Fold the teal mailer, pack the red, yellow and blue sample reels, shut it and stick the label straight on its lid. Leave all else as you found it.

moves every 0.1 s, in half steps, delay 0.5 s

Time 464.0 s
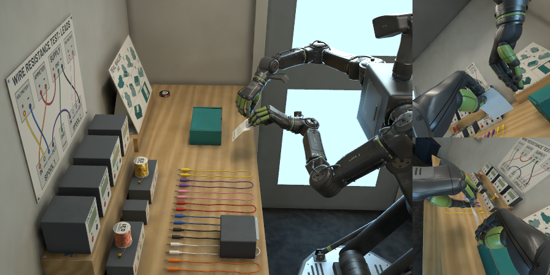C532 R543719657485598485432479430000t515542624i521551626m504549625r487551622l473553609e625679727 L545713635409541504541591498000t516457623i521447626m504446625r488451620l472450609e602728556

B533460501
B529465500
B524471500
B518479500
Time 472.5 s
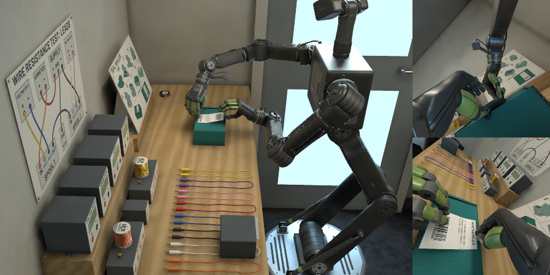C532 R491738691495599490454489412000t514546622i521551625m505548624r487550622l473553609e565688758 L520732688406533503533594498030t514478624i521433626m504433626r488432621l473430609e573736609

hold
hold
L498498499
hold
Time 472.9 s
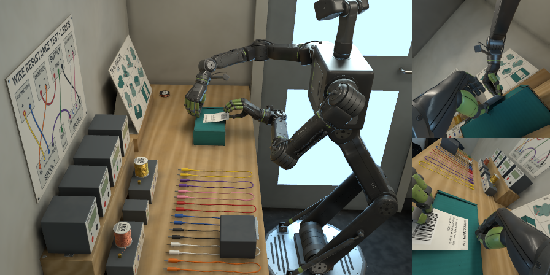C532 R491738692495599490454489412000t514546622i521551626m505548624r487550622l473553609e565688757 L524732688407538504537593498025t514473625i521433626m504433626r488432621l473430609e576737609

hold
hold
R504502501t504521489i499486493m500496497r500502500l500502500
R504490501503498499500t502505497i500498498m499506500r500508500l499507501
R507478498505492498500t501485502i499511500m499513502r500514500l499512501
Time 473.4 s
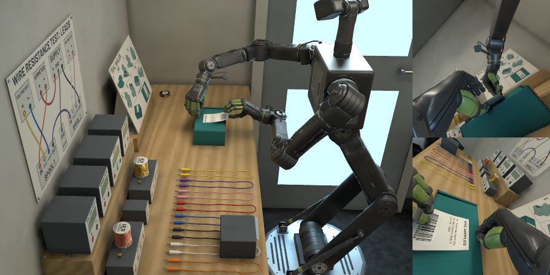C532 R491738692495599490454488412000t514546622i521551626m505548624r487550622l473553609e565688758 L524732689407537504537593498025t515473625i521433626m504433626r488432621l473430609e576737609

R512466496507484498500t500477503i499515500m500516502l500511500
R513464494510482497500t500480503i500508500m500512501r500508499 L501496496
R513468494510480497500i499508500m500508500r500506500l501507499 L495494496
R513482492505478498500t500497500 L488494498
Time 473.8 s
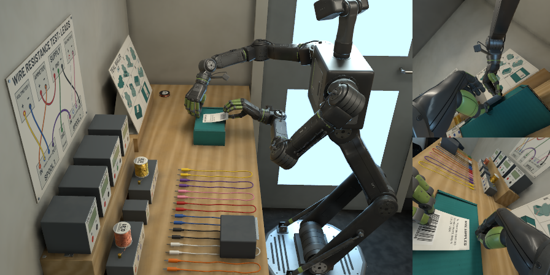C532 R491738692495599490454489412000t515546622i522551626m505549624r487551622l473553609e565688758 L524732689407538504537593498025t515473625i521433626m504433626r488432621l473430609e576737609

R513492492501478498500i499504500l500504500 L487494500
R515498493500478500500 L494496500
R515498493500480500500
R510498495500486500500 L503498499
